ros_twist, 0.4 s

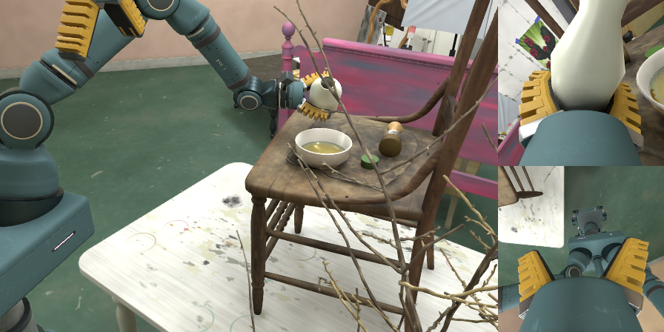R 388 63 1388, 0 0 -100, 0 -100 0, 87. L 576 641 1131, 97 26 0, 17 -63 -76, 68. Camera 795 -437 1557, -32 80 -50, 93 37 -1

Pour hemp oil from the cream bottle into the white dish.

right_twist: {linear: {x: 0.000, y: 0.000, z: 0.000}, angular: {x: 0.00, y: 0.00, z: 0.00}}
right_gripper: {position: 0.087}
left_twist: {linear: {x: -0.003, y: -0.025, z: -0.016}, angular: {x: 0.83, y: 0.22, z: -0.01}}
left_gripper: {position: 0.059}
